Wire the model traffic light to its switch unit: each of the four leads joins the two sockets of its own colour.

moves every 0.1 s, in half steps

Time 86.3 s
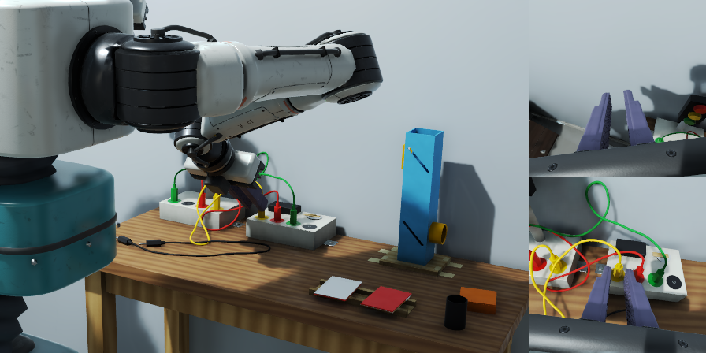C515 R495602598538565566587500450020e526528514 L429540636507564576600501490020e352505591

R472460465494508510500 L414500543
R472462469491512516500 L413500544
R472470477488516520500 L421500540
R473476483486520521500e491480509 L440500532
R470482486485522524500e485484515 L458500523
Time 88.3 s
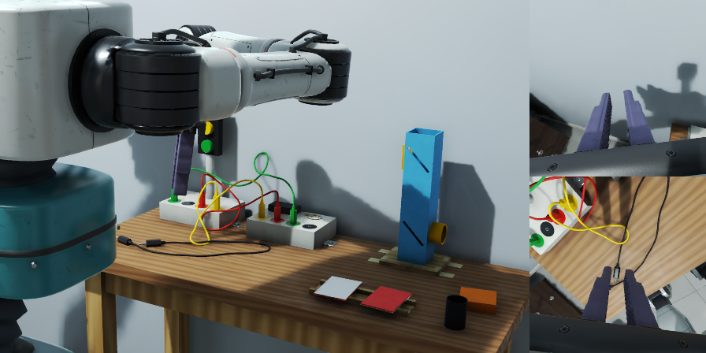C515 R460594585484599506518509402020e517530522 L407540647507565576600501490020e329511585

R470524495486520525500
R476526497487520523500
R481528499490516519500
R487526498491512514500
R493522499495506507500
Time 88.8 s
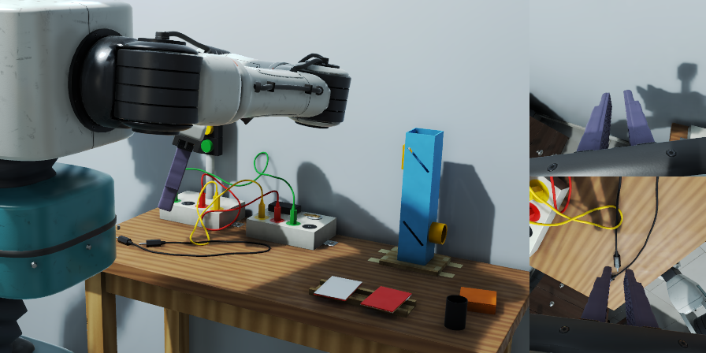C515 R454601585468595500502500400020e517538522 L407540647507565576600501490020e329511585

R496514500499502503500
hold
hold
R500500500500500500500
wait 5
R504504503499496507500
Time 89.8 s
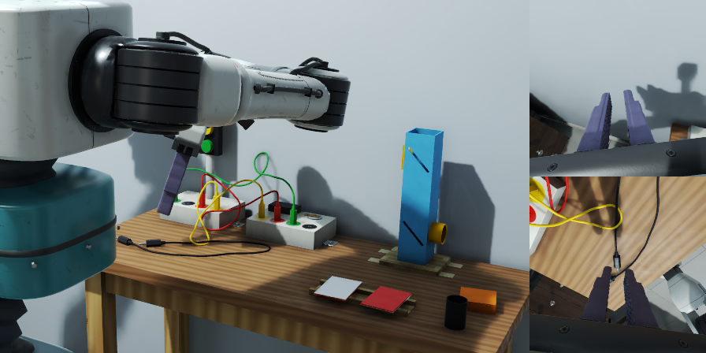C515 R454602585467594499502500400020e516540521 L407540647507565576600501490020e329511585

R506508503499492514500
R510512506497488524500
R511514508495484530500
R511514508496482531500
R508514507498482530500
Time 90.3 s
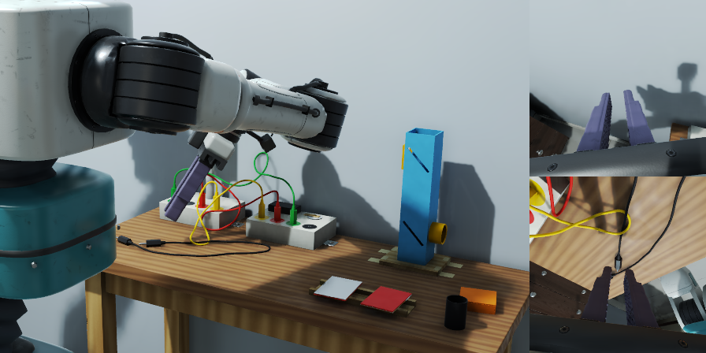C515 R457606586445583490516499401020e515547521 L407540647507565576600501490020e329511585

R501520502499486523500
R490526498500492516500
R478532496499496507500
R472538494
R473534496500500500500
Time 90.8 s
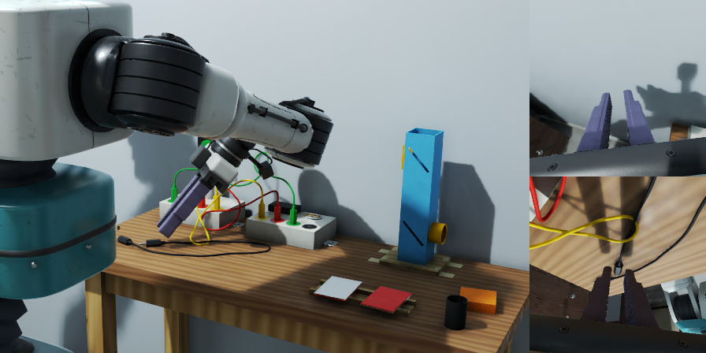C515 R452614586438577486522500402020e510553522 L407540647507565576600501490020e329511585

R478526496
R487518498
R492512498
hold
R497500499
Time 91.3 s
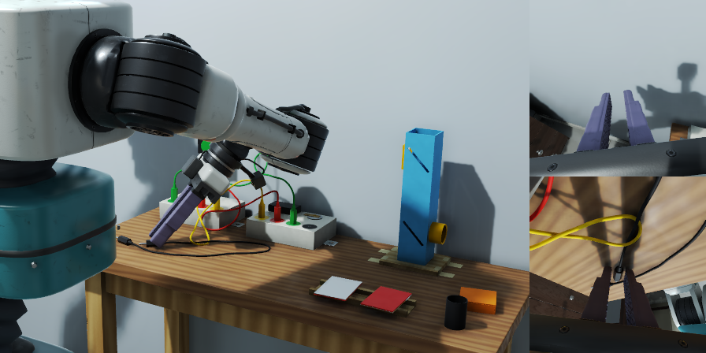C515 R449617585438577486522500402020e509555522 L407540647507565576600501490020e329511585

R500500500500500500480
hold
hold
hold
hold
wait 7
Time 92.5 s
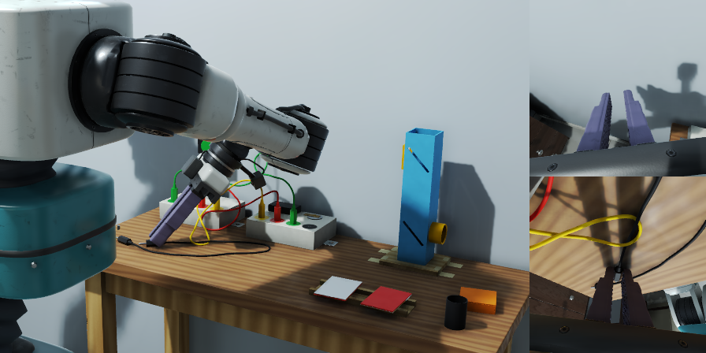C515 R449618585438577486522500402013e509555522 L407540647507565576600501490020e329511585

R500494500502500499500
R500486500503498496500
R501476502505496493500
R499470503509494486500
R501462506515490481500
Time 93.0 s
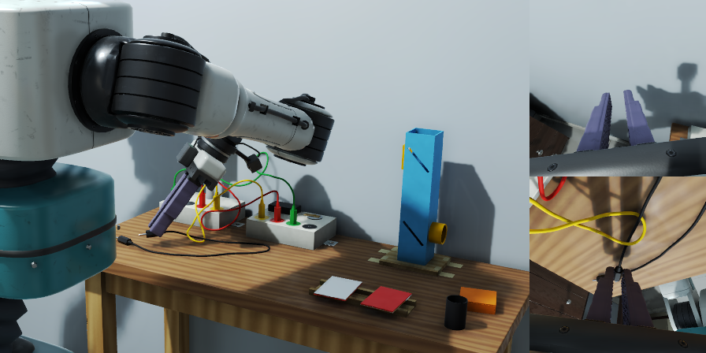C515 R449612586444582489525504403013e511552522 L407540647507565576600501490020e329511585

R501458506517488477500
R503458510518486474500
R502458512519486472500
R502460517521486471500
R503462519521484471500
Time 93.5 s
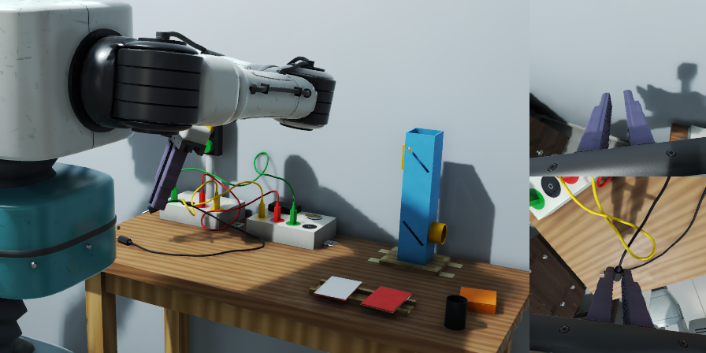C515 R450601589468595500540513409013e512540525 L407540647507565576600501490020e329511585

R504464520522484473500
R506466524522486473500
R508470528521486471500
R508472532521486471500
R509476534522486473500
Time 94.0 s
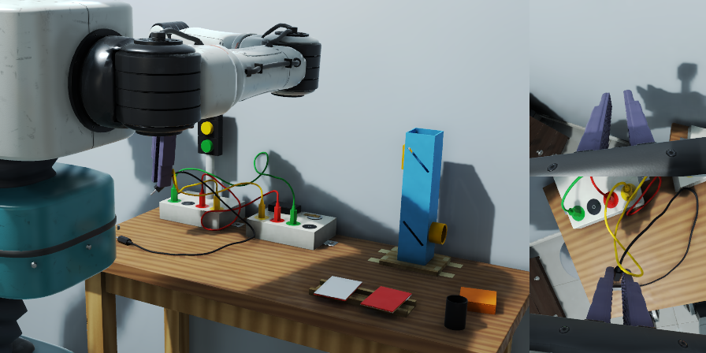C515 R452592597493598516556517419013e507529529 L407540647507565576600501490020e329511585

R510480536522486473500
R511484537521486471500
R510488540521486471500
R510496540522484473500
R512500539522484473500
